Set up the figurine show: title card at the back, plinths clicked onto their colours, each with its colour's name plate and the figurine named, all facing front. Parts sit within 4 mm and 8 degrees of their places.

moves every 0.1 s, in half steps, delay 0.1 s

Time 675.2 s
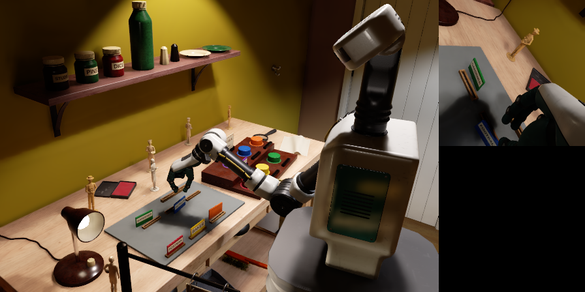C524 R471676540493600500400493505016t515531625i524562626m506563625r490540566l479539560e559658499

R500506497500512500500
R500514497500522500500
R498518499503530500500
R497522498503534500500
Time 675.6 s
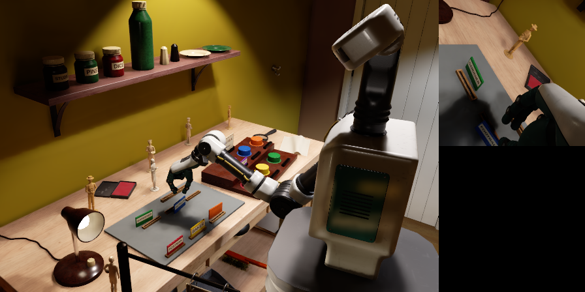C524 R470678540493600500401493514016t515531625i524562626m506563625r490540566l479539560e559660495

R495524496503536500500
R497524495500536500500
R498526496500534500500
R500526497503528500500
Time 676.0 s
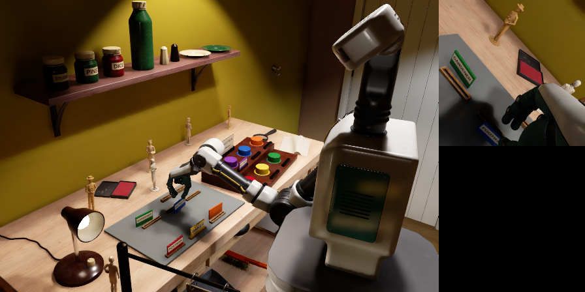C524 R469683540493600502407493537016t515531625i524562626m506563625r490540566l479539560e558662488

R500530497503520500500
R500526497
R501520498500504500500
R501510498
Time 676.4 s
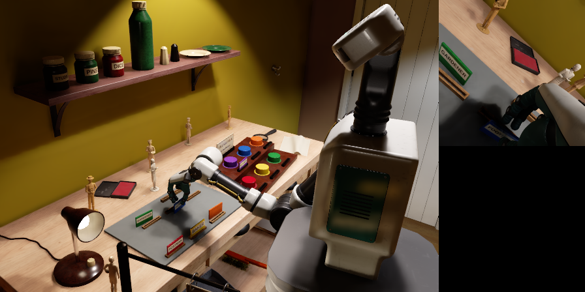C524 R469689540494600504412493548016t515531625i524562626m506563625r490540566l479539560e558663485

hold
hold
hold
Rt500506500i500493500m500495500
hold
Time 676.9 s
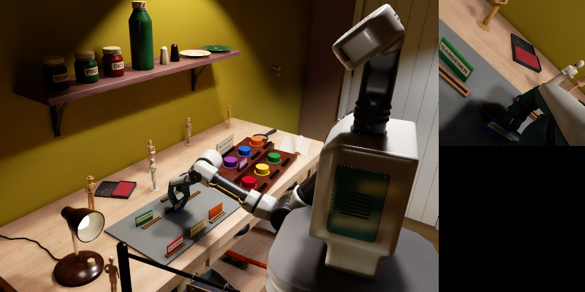C524 R469690540494600503413493548016t515531625i524562626m506563625r490540566l479539560e558663484

Ri499493499m500495500
Rt500505500i499493499m500495500
Rt500505500m500495500
Rt500503500i500497500m500495500
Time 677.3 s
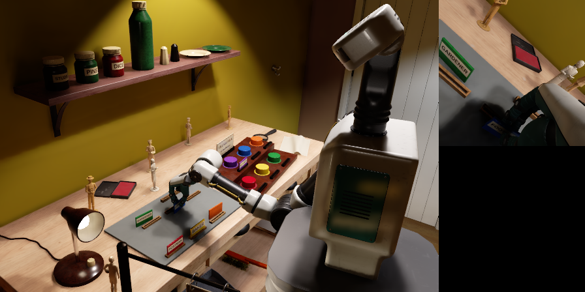C524 R469690540494600503413493548002t515537625i524554626m506556625r490540566l479539560e558663484

Rt500503499m500499500
Rt500508497i499496498m500498498r500500499l500501499
Rt501512495i499494497m500496497r500500497l501500497
Rt501512496l501501497
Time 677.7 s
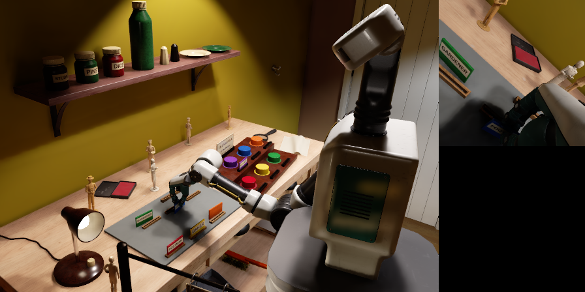C524 R469690540494600503413493548000t515538625i524553626m507555625r490540565l478539559e558663484

Rm499495498r500500497
Rr500500497l501500497
Rl500500498
Rr500500497l500500498
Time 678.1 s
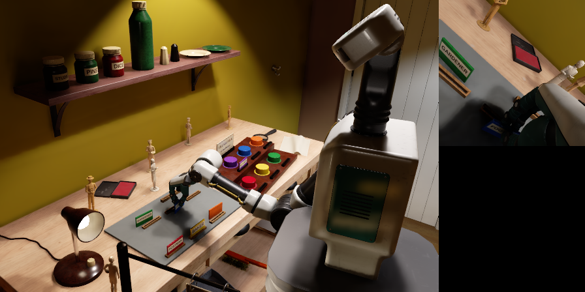C524 R469690540494600503413493548000t515539624i524552625m506554625r490540561l479539555e558663484

Rr500500497l500500498
hold
R501494498r500501498l500501498
R501484498
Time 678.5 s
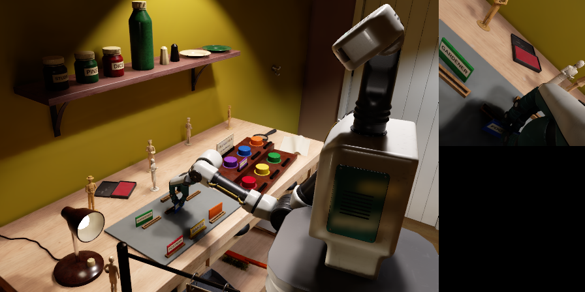C524 R469690540494600503413493548000t515539624i524552625m506554625r491540558l479540553e558663484

R504472501
R520460520t502511496r499501499l500501499
R538452543
R558448566501500498500
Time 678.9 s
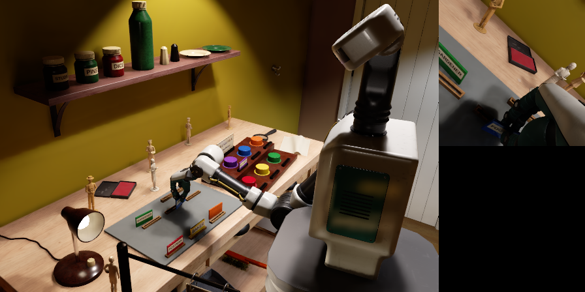C524 R472684544494600504413493548000t515539624i525553625m506554625r490541557l478541552e560662489

R571450578i498494498r500501499
R577450583503500500500
R577452583503500500500
R575452582
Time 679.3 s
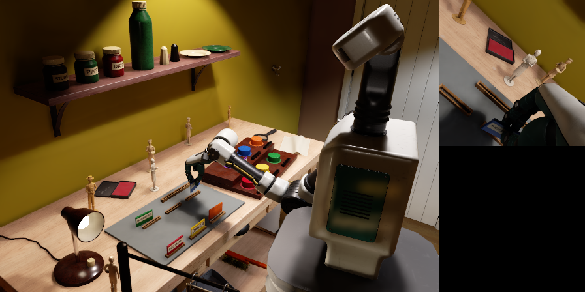C524 R486676560494600505413493548000t515539624i524553625m506554625r490542556l478541551e572659506

R574452584501502498500
R574452584501502498500
R574450584
R576452585503500500500
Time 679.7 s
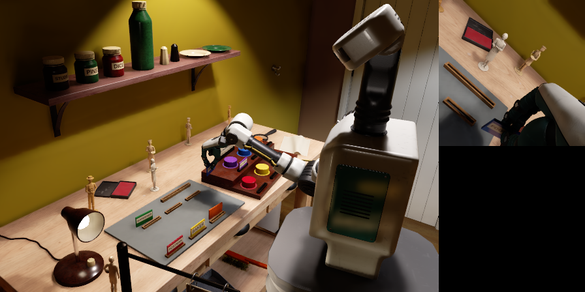C524 R500667576495600506413493549000t515539624i524553625m506554625r490542556l478541551e588649524

R576452585503500500500
R576452585
R574452584501502498500
R574452584
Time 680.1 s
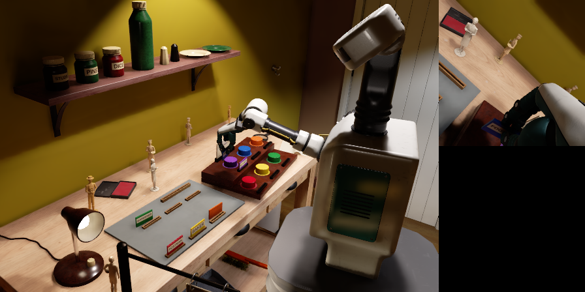C524 R515659593496600507413493549000t515539624i524552625m506554625r490542556l478541551e604631537

R574452584504500498500
R574450584
R574452584
R574452584503502500500
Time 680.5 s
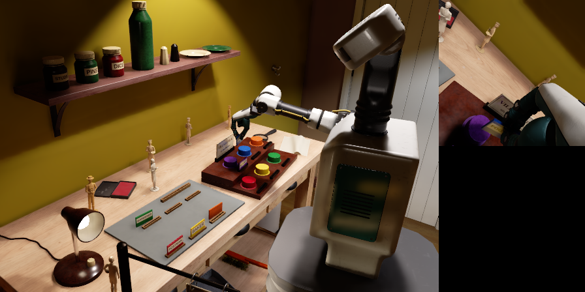C524 R529650610497600508413493548000t515539624i524552625m506554625r490542556l478541551e613612543

R572454583
R567456576
R560462565501500498500
R544474545
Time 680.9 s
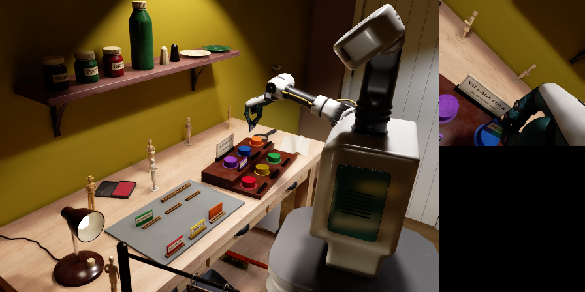C524 R542642626497600509413492549000t515539624i524552625m506554625r490542556l478541551e610609545

R529482528
R516488512
hold
hold
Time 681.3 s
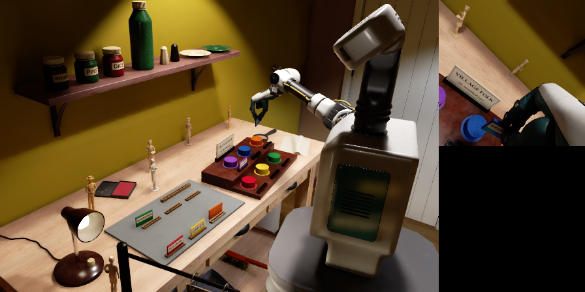C524 R546640630497599510413493549000t515539624i524552625m506554625r490542556l478541551e606609545

hold
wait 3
R501496493
hold
hold
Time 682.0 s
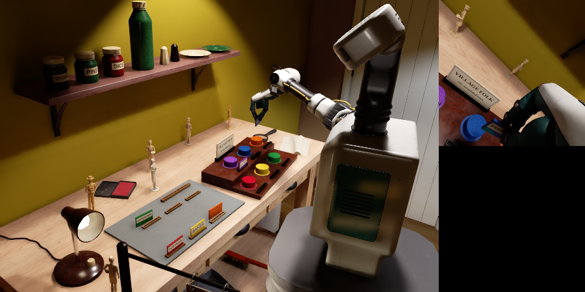C524 R546640630498599510413493549000t515539624i524552625m506554625r490542556l478541551e606609545

hold
R501514496
R501536496500502500500
R499568494500504500500
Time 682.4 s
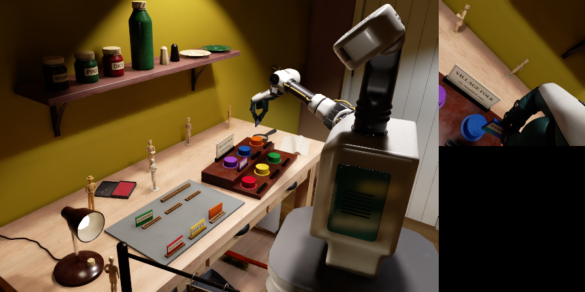C524 R546643630498599510413493549000t515539624i524552625m506554625r490542556l478541551e607610545

R499588494500506500500
R501604493500508500500
R501606493500508500500
R501594493
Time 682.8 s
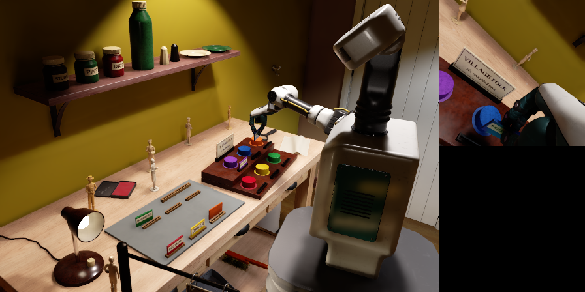C524 R546662630498600509416493553000t515539624i524552625m506554625r490542556l478541551e607618543

R499576494501504498500
R501552496
R501530496
R501512496500500500500
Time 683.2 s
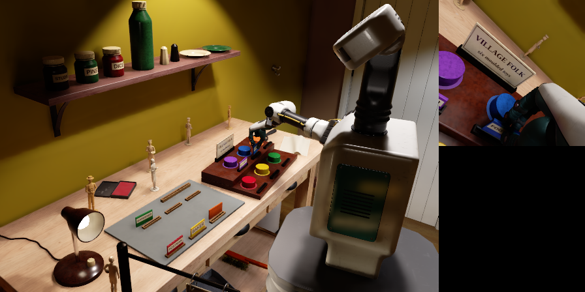C524 R546675630499600510417494555000t515539624i524552625m506554625r490542556l478541551e603624541

hold
hold
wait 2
Rt502510497i498493497m500495497r500501499
R501492496
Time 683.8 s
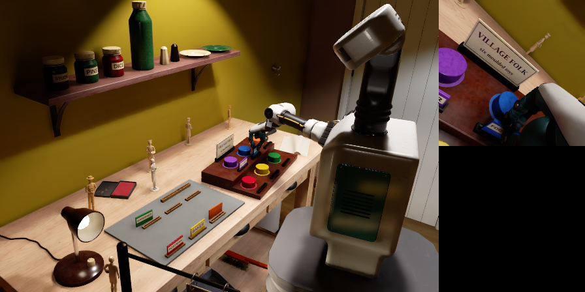C524 R546675630499600509417494555000t515539624i524552625m506554625r490542556l478541551e603624541

hold
hold
hold
hold
R500500497498502499500
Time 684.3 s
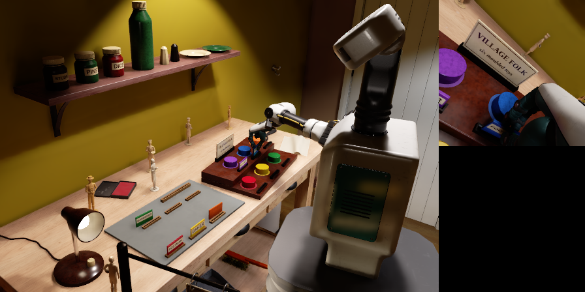C524 R546675630499600509417494555000t515538625i524552625m506554625r490543556l478541551e603624541

R500504497498504499500
R498508496
R499510494
R499506492
